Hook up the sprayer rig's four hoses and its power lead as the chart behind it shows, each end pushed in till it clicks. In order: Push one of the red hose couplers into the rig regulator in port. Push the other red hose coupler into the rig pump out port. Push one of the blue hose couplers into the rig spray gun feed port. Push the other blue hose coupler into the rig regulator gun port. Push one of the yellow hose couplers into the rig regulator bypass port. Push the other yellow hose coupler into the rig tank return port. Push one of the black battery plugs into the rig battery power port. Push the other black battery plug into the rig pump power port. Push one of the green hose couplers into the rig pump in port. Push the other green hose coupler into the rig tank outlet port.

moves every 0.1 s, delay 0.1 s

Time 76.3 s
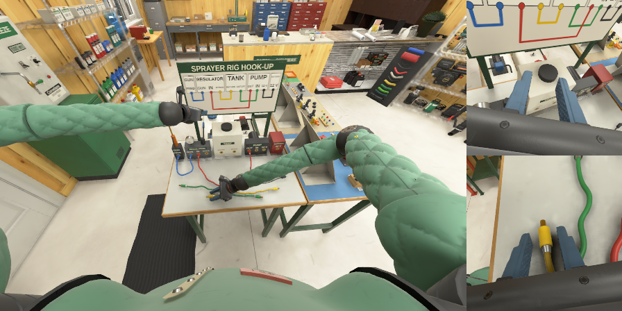C549 R466703349418557491489500599034e610593347 L462601409535547581592500460034e332553307 E499548

hold
hold
hold
hold
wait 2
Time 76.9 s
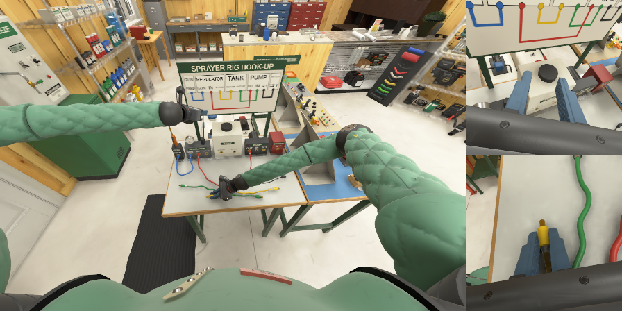C549 R466703350419557491489500599014e609592347 L462601409535547581592500460034e332553307 E499548

R501495498
R501486498
R500475500501501500500
R500466502501503500500
R499466508500507500500
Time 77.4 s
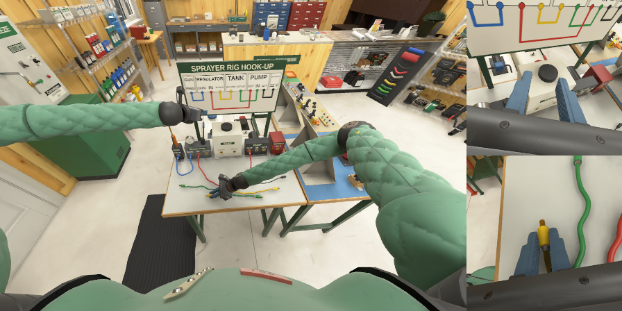C549 R466698349419558491489500599015e610588348 L462601409535547581592500460034e332553307 E499548

R496473515500512500500
R494482520500517500500
R494491521500519500500e505519492
R495497522500519499500e503525491
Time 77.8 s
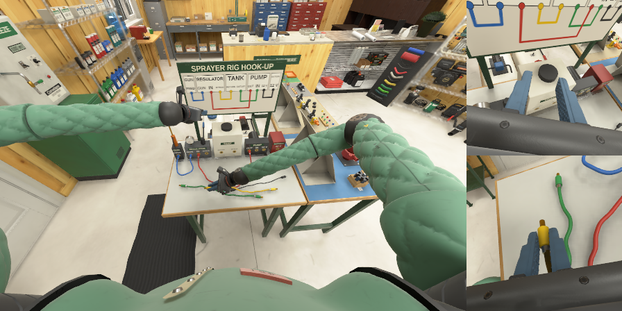C549 R465687355419558505505500600015e613583349 L462601409535547581592500460034e332553307 E499548

R496500522500520498500e499525492
R496499522500520498500
R496499522500520498500
R496499522499520498500
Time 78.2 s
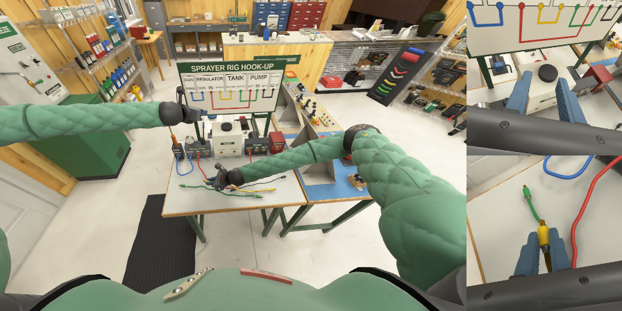C549 R462687366425560529536500593015e613594345 L461601409535547581592500460034e332553307 E499548

R496499522499520498500
R496498522500520499500
R496499521500520499500
R496499521500520500500
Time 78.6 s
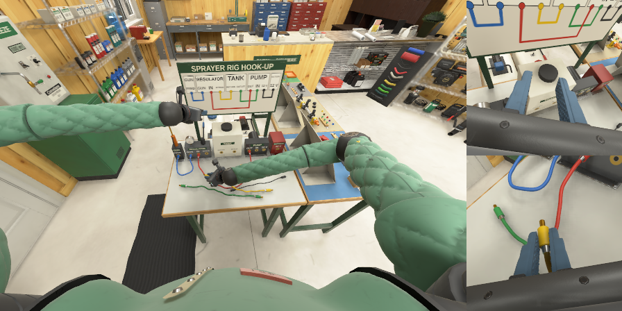C549 R460687376438562547560500580015e608602343 L462601409535547581592500460034e332553307 E499548

R496498522501520500500
R497498521502520501500
R497497521502520501500
R497498520502520501500
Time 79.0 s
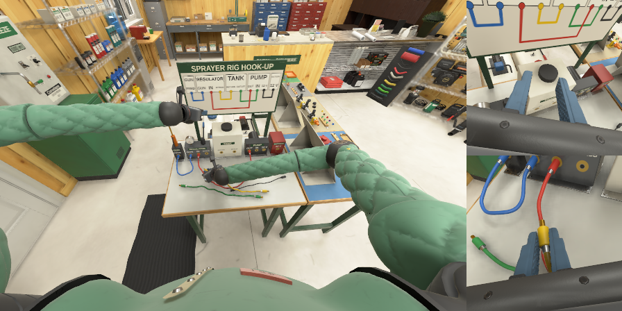C549 R458687384451562561578500562015e603608342 L462601409535547581592500460034e332553307 E499548

R497497520503519501500
R497498520503520501500
R497498521503520501500
R497500522503519501500
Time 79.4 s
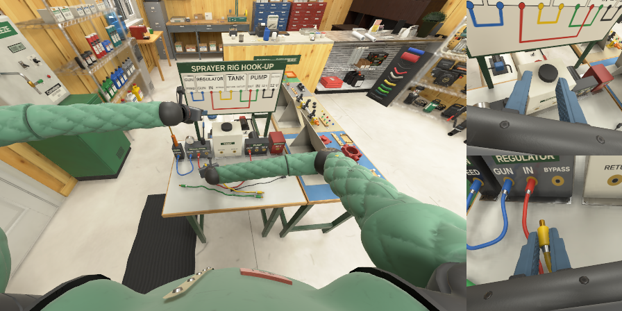C549 R457687393469559574592500538015e594617341 L462601409535547581592500460034e332553307 E499548

R497502526503518500500
R497507528502515500500
R497510529501509500500
R498512525501504500500
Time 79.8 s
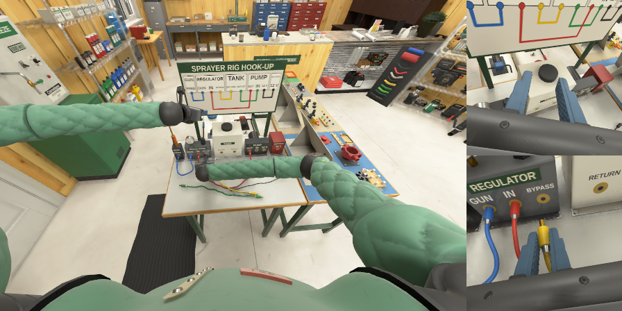C549 R456688404489557582599500514015e582623340 L462601409535547581592500460034e332553308 E499548

R499510519
R500506511
R501501504
hold
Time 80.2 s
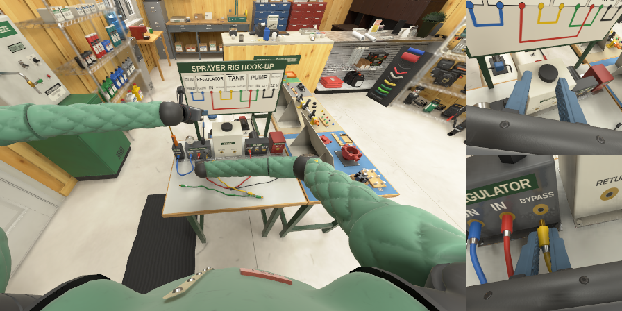C549 R455693413492556582599499510015e577624340 L462601409535547581592500460034e333553307 E499548

hold
R500498503500501500500
R500498507
R500497508
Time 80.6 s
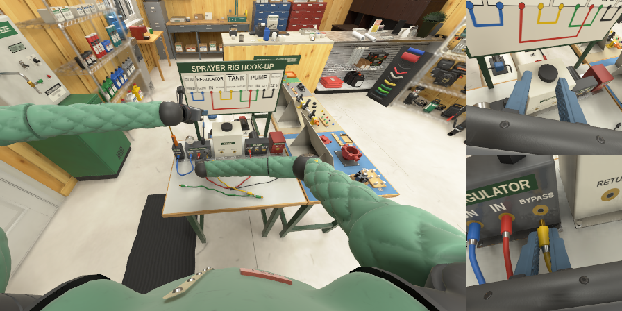C549 R455693414492556582600499510015e576624340 L462601409535547581592500460034e332553308 E499548

R500498508501500501500
R500498507
R501498506
R500497506
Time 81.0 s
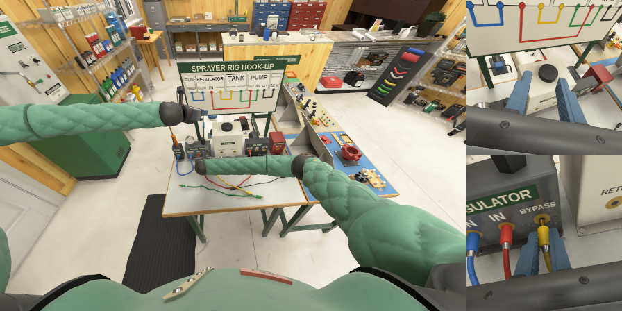C549 R454693417492556583600500509015e575623340 L462601409535547581592500460034e333553307 E499548

R500498507
R500498508500500500500
R500498509
R500498509
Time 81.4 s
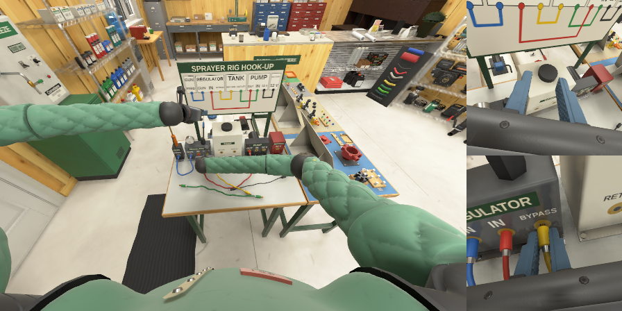C549 R454693420492556582600500509015e574623341 L462601409535547581592500460034e332553308 E499548

R500498510
R500498510
R500498510
hold
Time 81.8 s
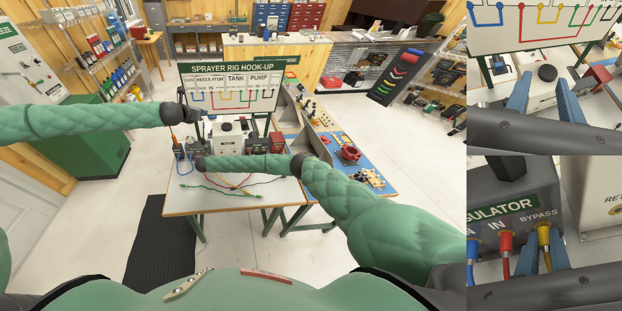C549 R454693421493557582600500509014e573623342 L462601409535547581592500460034e332553309 E499548

hold
R500498506
R500498503
R501498502
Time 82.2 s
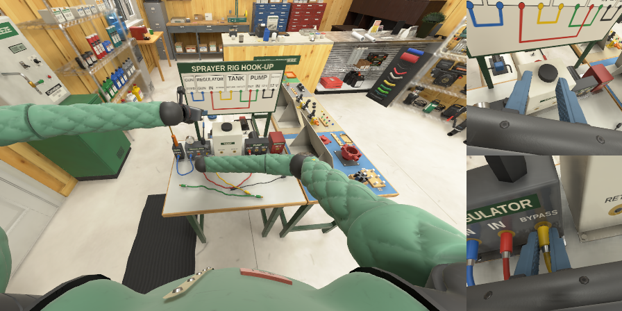C549 R454693421493557582600500509014e573623342 L462601410535547581592500460034e332553308 E499548

R501498501
hold
hold
R500498503
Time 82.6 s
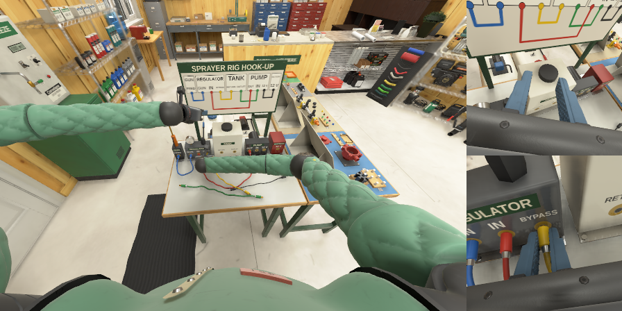C549 R454693420492556582600500509014e574623341 L462601409535547581592500460034e332553308 E499548

R500498504
R500498506
R500498508
R500498510498500500500
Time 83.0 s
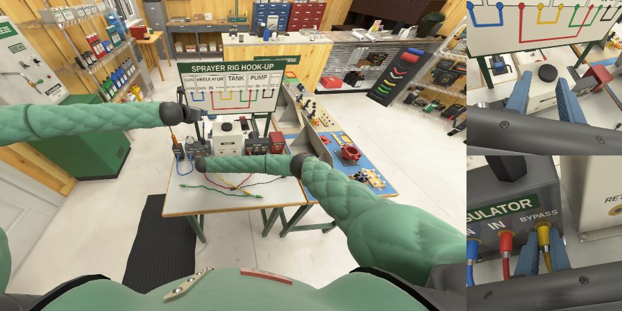C549 R454693421492556582600500509014e574623342 L462601409535547581592500460034e332553308 E499548

R499498510497500500500
R499498510503500500500
R500498509509499501500
R500497507506498501500
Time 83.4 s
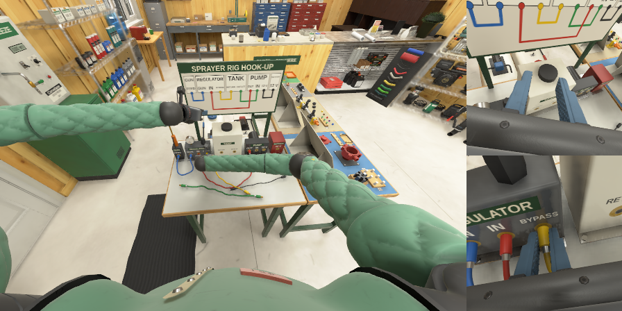C549 R454693422493557582600500508014e573622342 L462601409535547581592500460034e332553308 E499548

R500497506500497501500
R500497506499500500500
R500497506501503500500
R500497506501502500500
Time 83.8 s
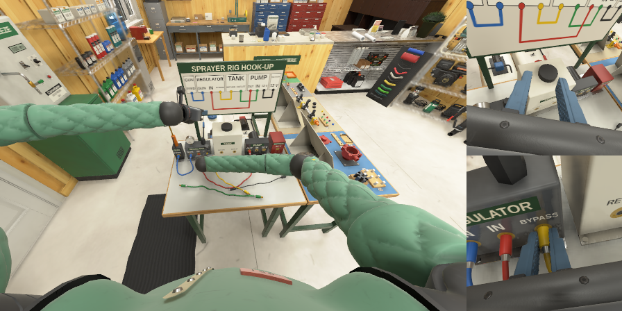C549 R454693422493557582600500509014e573623342 L462601409535547581592500460034e332553308 E499548

R500497506501499500500
hold
hold
R500497503
R501497499
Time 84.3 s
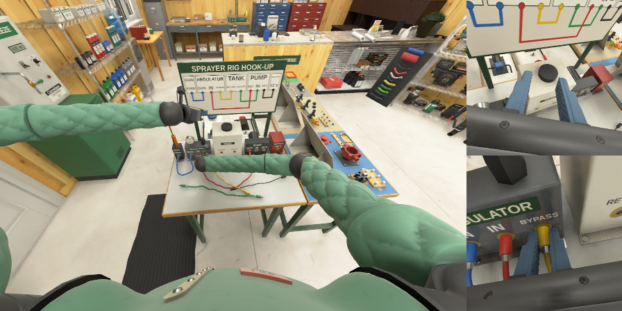C549 R454693422493557582600500509014e573623342 L462601409535547581592500460034e332553308 E499548

R501497498
R501497497
hold
hold
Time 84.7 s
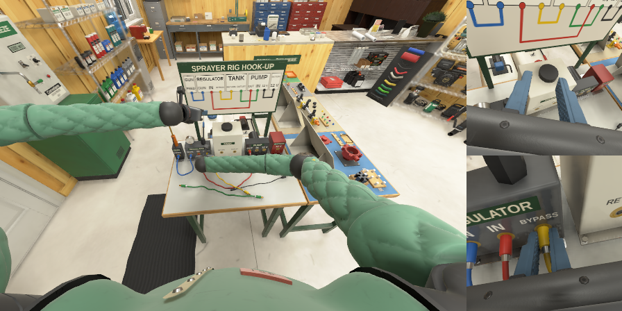C549 R454693421493556582600500509014e574623340 L462601409535547581592500460034e333553307 E499548

R501497497501500500520
R501497498
hold
R501496498
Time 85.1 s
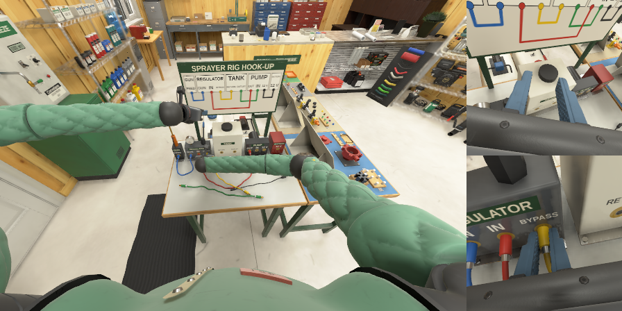C549 R454693421493556583600500509029e574623340 L462601408535547581592500460034e333553307 E499548

R501491495e497495504
R503483491500499500500
R507475487500498500500
R513471484500496501500
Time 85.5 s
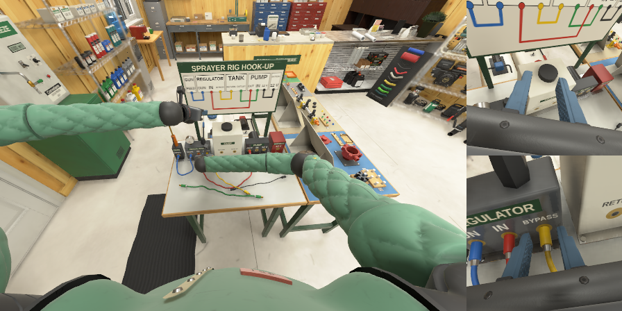C549 R455688419492556583600500510034e578620342 L462601409535547581592500460034e333553307 E499548

R525469483500493500500
R535471485500490500500 L503499497
R543477490500487500500 L506503495500503501500
R548484494500484501500 L509509493500507501500
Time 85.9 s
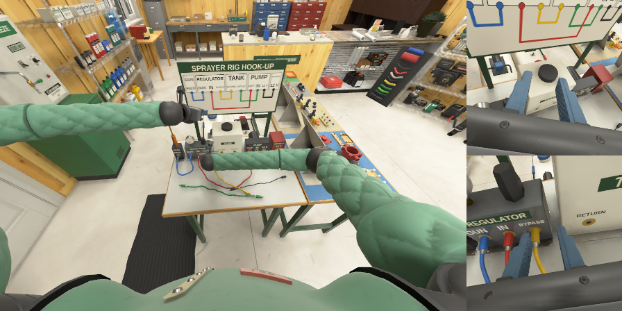C549 R463678413485556582598500519034e592614343 L462601408535547581592500460034e333553307 E499548

R549487497500483500500 L513515490500511500500
R551487497500483500500 L516520487500514500500
R549483497501484500500 L519523484500516499500
R549481496501484501500 L521526482501518499500
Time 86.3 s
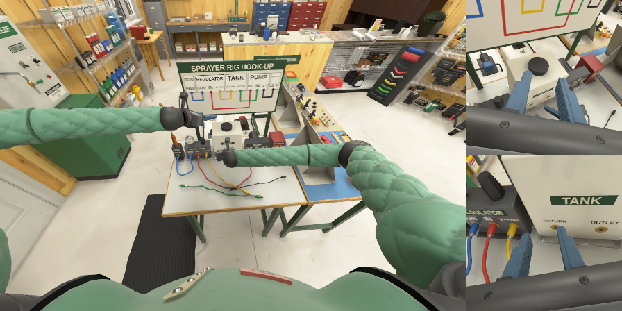C549 R485671411464555575590500543034e624600337 L468608404548547574584500445034e331555307 E499548

R546478496500484501500 L522527481502519498500
R547476497500484500500 L523528480502520498500
R546473497500484500500 L523528479502520498500
R544473497500485500500 L523527480502519498500
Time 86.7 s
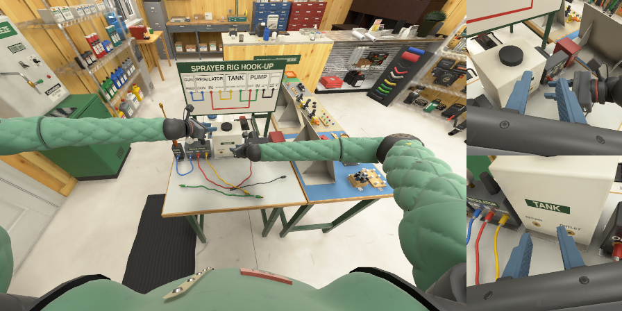C549 R501664410450555567580500560034e639588331 L475619398566544561568500427034e332558307 E499548

R541473497500487501500 L523528480501520498500
R535475497499489501500 L521527480501519498500
R529478497499491500500 L521528479501520498500
R522482498500493500500 L521529478500520499500
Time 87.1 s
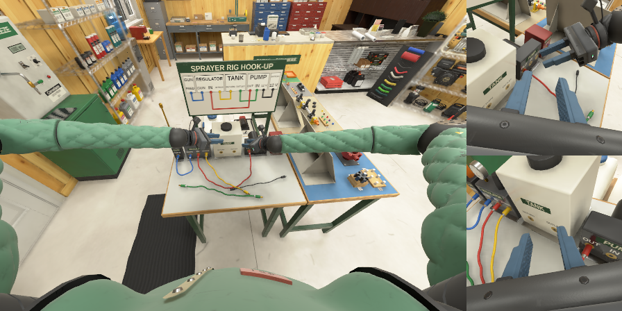C549 R517653409438554557568500574034e653569324 L484630390581541542546500411034e336560313 E499548

R512491498500496500500 L520528480499520501500
L520529479499520502500
L519529479500520503500
L518529479500519504500
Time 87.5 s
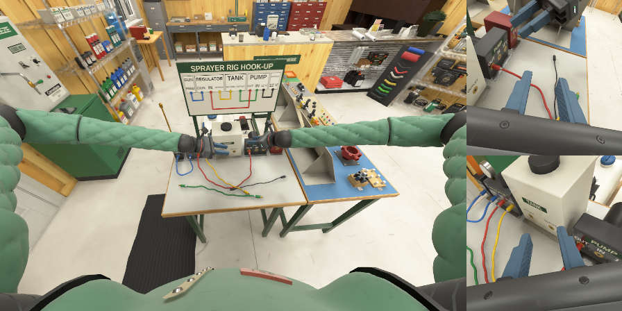C549 R523649409434554553563500578034e656560322 L494645381590541514515500401034e349555327 E499548

L518528479500519505500e548485538
L517528479500519506500e551486537
L517528479501519506500
L516528480501518506500
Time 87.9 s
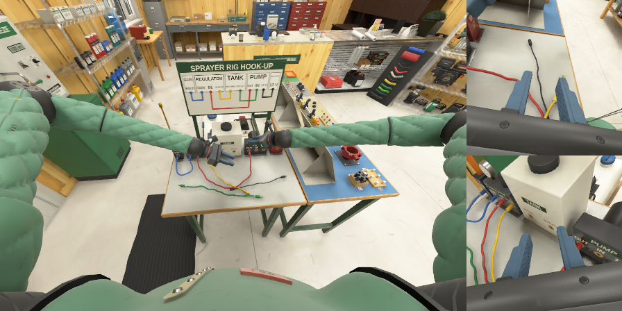C549 R523649409434554553563500578034e656560322 L501657372587548489487500401034e366549339 E499548

L516529479501519506500
L516529480502519506500e548512524
L516534480502519505500e540525518
L515539480502518504500e535538513
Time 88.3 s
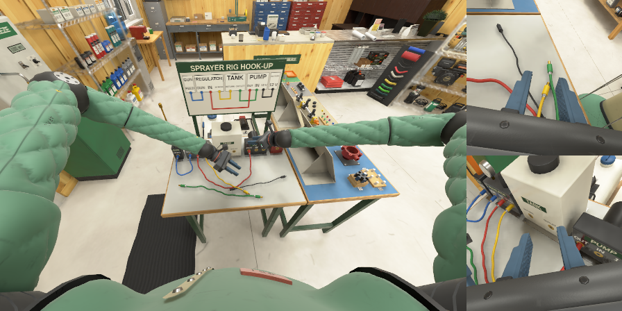C549 R523649408434554553563500578034e656560322 L507668366579554470464500407034e379550347 E499548

L513540484501514503500e530541509
L510536489501508502500
L506532491501504501500
L504523494
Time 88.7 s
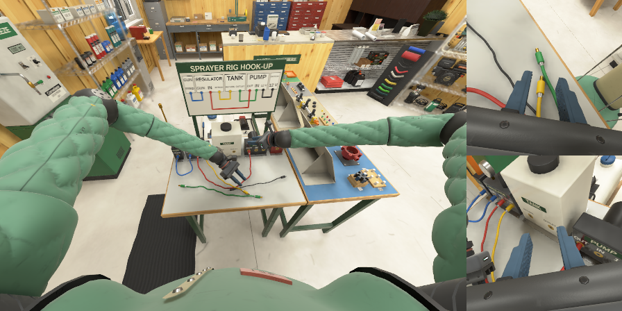C549 R523649408434554553563500578034e656560322 L513687359568558456446500416034e391566351 E499548

L502513497
L500503499
hold
hold
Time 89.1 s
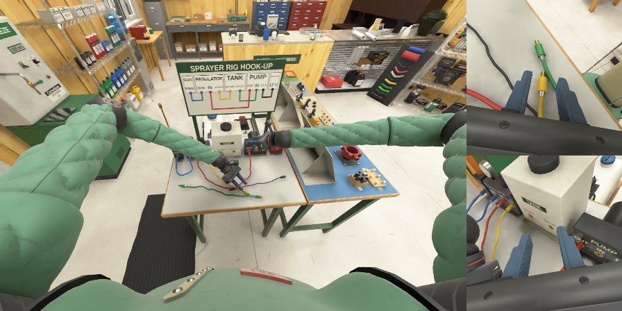C549 R523649408434554553563500578034e656560322 L514692358568558455445500416034e393569351 E499548

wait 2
R498499499 L498498499
R497499499 L497499500
L497499500
hold
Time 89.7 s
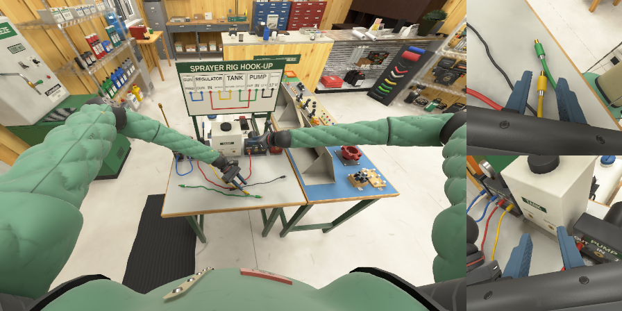C549 R522649409434554553563500578034e656561322 L514692358568558456445500416034e392569350 E499548

R498498498
hold
L500500498500500500489
R499499499 L501504496500498500500
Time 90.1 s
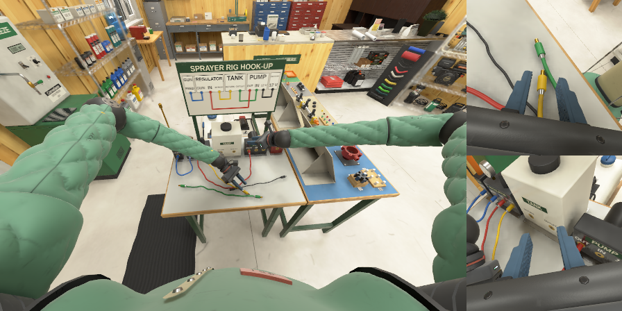C549 R522649408434554553563500578034e656561322 L513692358568558456445500416034e392570350 E499548

L503510494500497500500
L505513493500496500500
L506514493500496500500
L504513495500497500500
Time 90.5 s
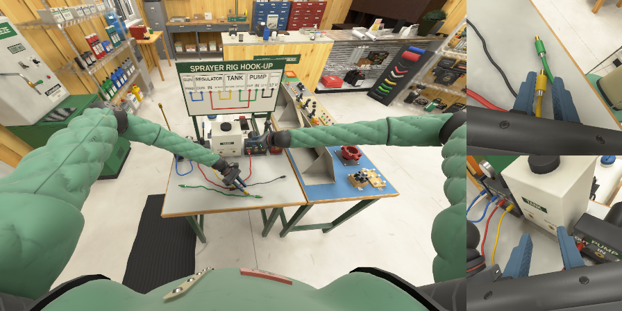C549 R522649409434554553563500578034e655561323 L515696356570558458449500414023e393575350 E499548

L503510496
L502504499501499500500
L501501501
L500501501e509504502
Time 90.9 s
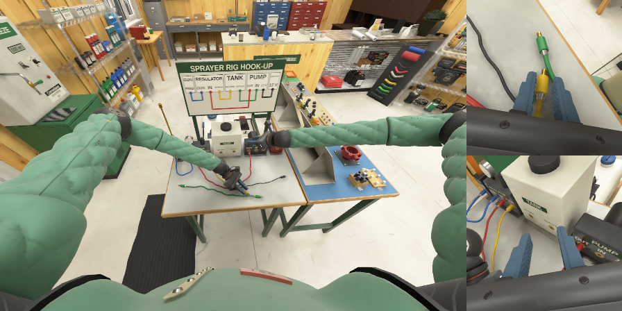C549 R522649408434554553563500578034e655561323 L517700355571558460451500413023e393577349 E499548

L499502500e507505501
L499503499
L499504498
L500503498
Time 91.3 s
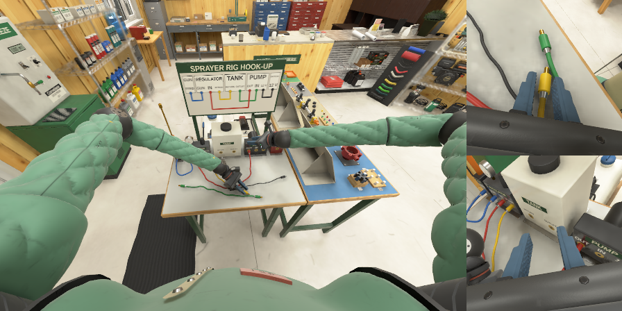C549 R522649409434554553563500578034e655561323 L517702356571559460451500413023e394579349 E499548

L500503499
hold
hold
L499500499500500500477
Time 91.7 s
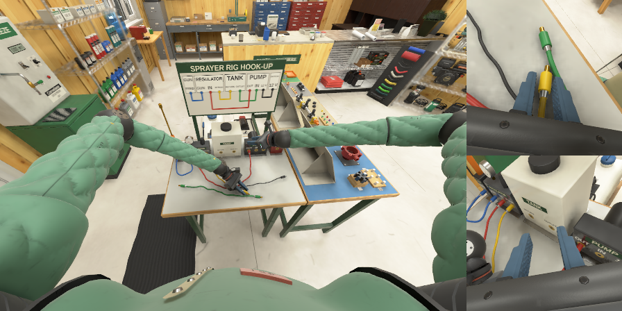C549 R522649409434554553563500578034e655561323 L517703356571558460451500413022e395580349 E499548

hold
hold
hold
hold
hold
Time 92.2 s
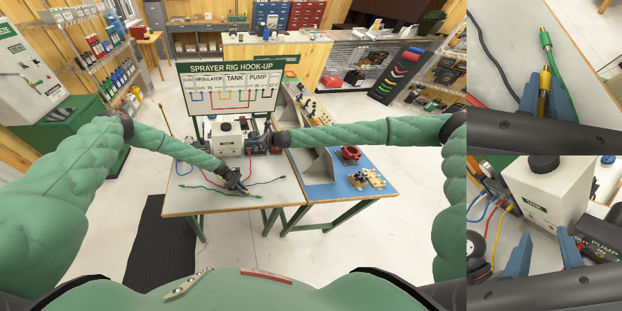C549 R522649409434554553563500578034e655561323 L517703356571558460451500413014e394580349 E499548

L499497499
L499489498
L499479499
L498469501500498500500
L497465503500495500500e491479501
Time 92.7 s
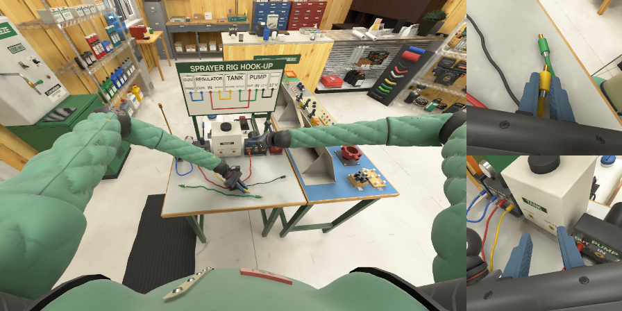C549 R522649408434554553563500578034e655561322 L517696356571558461452500412014e392574349 E499548

L494469507500490499500e484483497
L492478511500485499500
L490489514500481499500
L490495515500480499500
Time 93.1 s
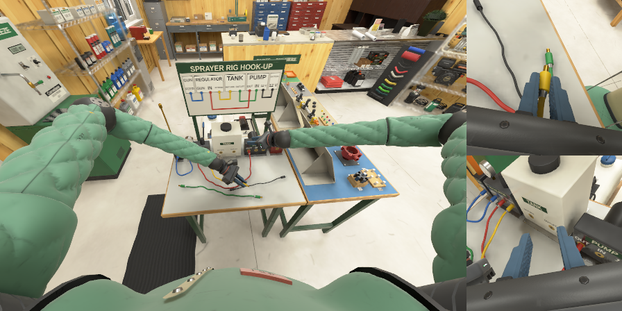C549 R522649409434554553563500578034e655561323 L514687361578558475470500405014e383569347 E499548

L490499516500480500500
L490499515500481500500
L490499515500480501500
L489499515500480501500
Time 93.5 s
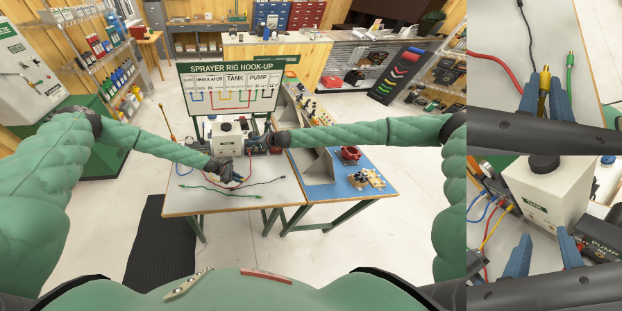C549 R522649409434554553563500578034e656561322 L511687367581558495495500400014e375572342 E499548

L489498515501480501500
L488498516501480501500
L488499515500480501500
L488499515500480501500
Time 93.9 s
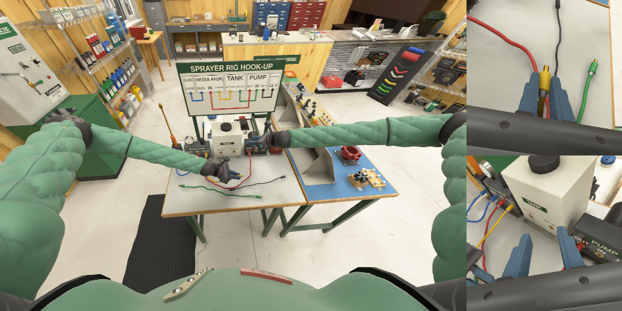C549 R522649409434554553563500578034e656561323 L507687374578560519523500403014e367577337 E499548

L488499514500480500500
L487499515500480500500e490526485
L487499515500481500500
L487498514501481500500
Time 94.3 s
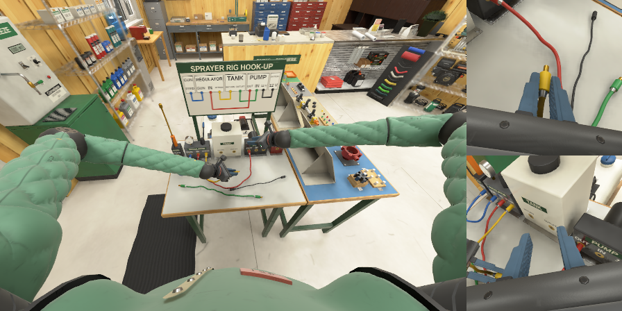C549 R523649409434554553563500578034e656561323 L502687381569561539549499413014e362584331 E499548

L487498515501480499500
L486498515502479499500
L487498514502480499500
L487498513502480499500
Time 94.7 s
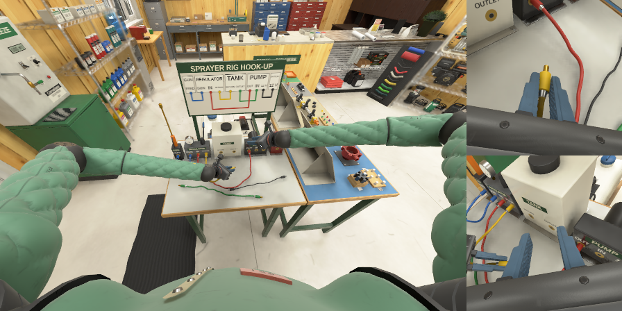C549 R523649409434554553563500578034e656561323 L496687388554559560574500433014e358597323 E499548

L487498513502480498500
L486498513503480498500
L486498513503481499500
L486498513503480499500
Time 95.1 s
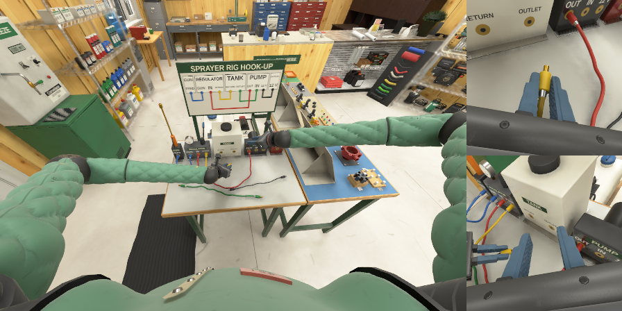C549 R523649409434554553563500578034e656561323 L491686393538557573589500454014e359604320 E499548

L486498513503480499500
L486499513503480500500
L485498513503481500500
L485498513503480500500
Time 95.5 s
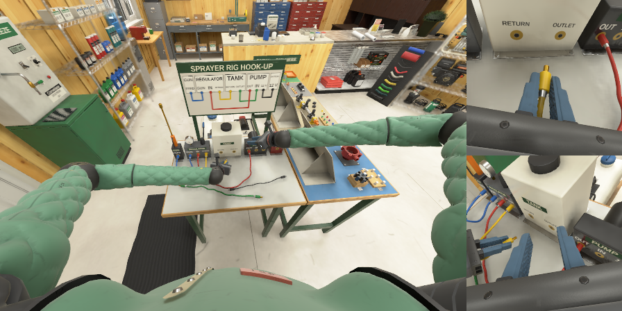C549 R523649409434554553563500578034e656561323 L485686399517553583598500480014e363612318 E499548

L486502515502481500500
L487505520502483500500
L490509525501489500500e521508509
L492513525501494500500e519505510
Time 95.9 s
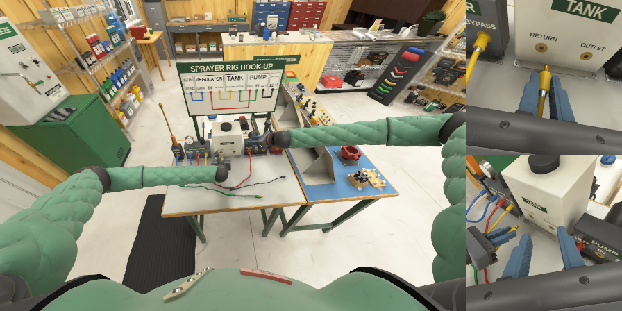C549 R522649409434554553563500578034e656561323 L480688407496551586600500505014e369618318 E499548

L495512522
L497509514500499500500
L498503507
L499500501
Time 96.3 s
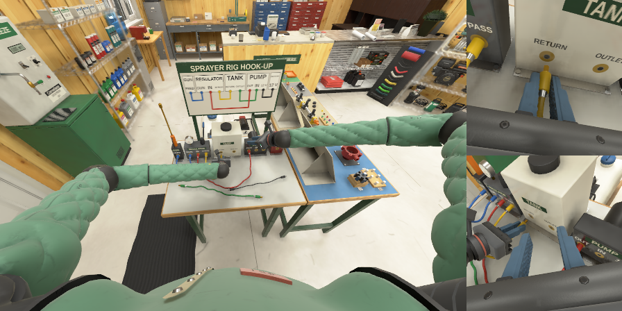C549 R522649409434554553563500578034e656561323 L478693415492551586600500509014e374619321 E499548

hold
hold
L499499503
L498499507
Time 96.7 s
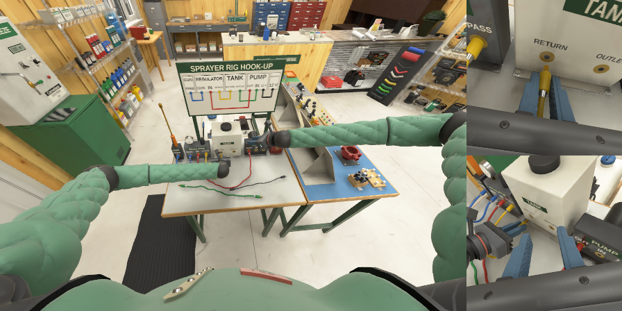C549 R522649409434554553563500578034e656561323 L478693416492551586600500509014e374619321 E499548

L498498509
L498498508
L498498506501500500500
L498498504
